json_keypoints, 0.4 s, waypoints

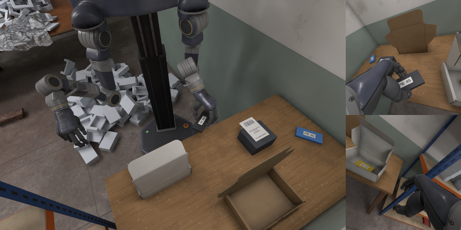R 419 -316 1032, 15 13 -98, 95 24 18, 46, tips 15 16 124, 23 77 125, 6 78 125, -10 40 66, -21 39 59. L 399 187 992, 26 -17 -95, -66 -75 -5, 44, tips 15 -15 125, 24 -74 125, 7 -74 125, -10 -41 62, -21 -39 56. Base. Camera 845 43 1643, -61 2 -79, 14 99 -8
{"right": {"points": [400.9, -331.4, 1150.1, 387.0, -323.9, 1026.6, 450.2, -308.0, 1038.2], "thumb": [14.8, 16.3, 124.3], "index": [23.4, 77.2, 125.2], "middle": [6.3, 77.8, 125.3], "ring": [-9.7, 40.2, 65.6], "little": [-21.4, 39.2, 59.4]}, "left": {"points": [367.5, 207.7, 1105.4, 378.4, 162.9, 990.1, 420.2, 211.0, 993.0], "thumb": [15.3, -15.1, 124.6], "index": [24.0, -74.0, 125.4], "middle": [6.5, -73.6, 125.4], "ring": [-9.8, -40.7, 62.0], "little": [-21.3, -39.5, 56.0]}, "base": [0.0, 0.0, 0.000]}

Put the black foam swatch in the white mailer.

{"right": {"points": [401.1, -331.2, 1150.0, 387.1, -323.8, 1026.5, 450.6, -307.8, 1038.2], "thumb": [14.9, 15.8, 123.8], "index": [23.4, 77.4, 125.2], "middle": [6.2, 77.9, 124.6], "ring": [-9.7, 40.2, 65.0], "little": [-20.8, 39.1, 58.8]}, "left": {"points": [390.0, 104.5, 1107.0, 384.5, 60.2, 991.5, 439.1, 87.9, 994.5], "thumb": [15.8, -16.8, 124.5], "index": [23.8, -72.3, 125.3], "middle": [6.5, -71.9, 125.1], "ring": [-9.8, -40.7, 63.2], "little": [-21.1, -39.8, 57.5]}, "base": [0.0, -0.1, 0.000]}
